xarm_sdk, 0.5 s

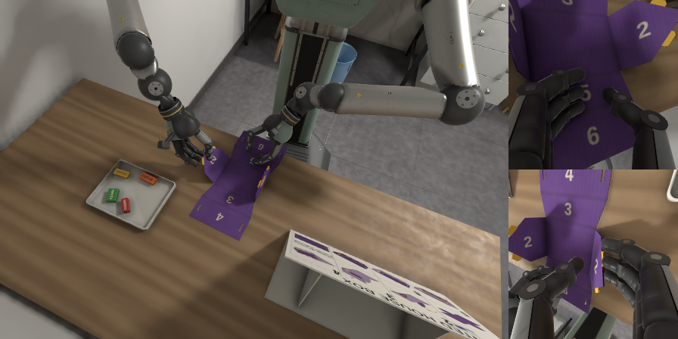R 546 -207 888, 16 47 -87, 6 -88 -47, 20, tips 0 -20 145, 23 18 147, 0 18 147, -23 19 147. L 456 -75 836, 49 -48 -73, -41 -87 29, 21, tips 0 20 145, 23 -18 147, 0 -19 147, -23 -18 146. Camera 942 29 1577, -50 -10 -86, -28 96 5
right.set_servo_cartesian([546.0, -207.3, 887.5, -151.6, -10.0, -1.5])
right.set_gripper_position(138)
right.move_thumb(0.0, -19.9, 145.0)
right.move_index(23.0, 18.2, 146.5)
right.move_middle(0.0, 18.2, 146.5)
right.move_ring(-23.0, 19.4, 147.0)
left.set_servo_cartesian([455.6, -75.2, 836.1, 158.3, -37.9, -11.4])
left.set_gripper_position(143)
left.move_thumb(0.0, 20.1, 145.1)
left.move_index(23.0, -18.3, 146.8)
left.move_middle(0.0, -18.8, 146.9)
left.move_ring(-23.0, -17.7, 146.0)

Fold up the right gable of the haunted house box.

right.set_servo_cartesian([550.8, -189.9, 898.5, -151.5, -9.9, -1.0])
right.set_gripper_position(139)
right.move_thumb(0.0, -19.6, 145.2)
right.move_index(23.0, 18.5, 147.1)
right.move_middle(0.0, 18.6, 147.1)
right.move_ring(-23.0, 18.4, 147.0)
left.set_servo_cartesian([455.9, -76.0, 829.1, 158.2, -37.9, -11.4])
left.set_gripper_position(141)
left.move_thumb(0.0, 19.8, 145.5)
left.move_index(23.0, -18.6, 146.9)
left.move_middle(0.0, -18.6, 146.9)
left.move_ring(-23.0, -37.7, 152.0)
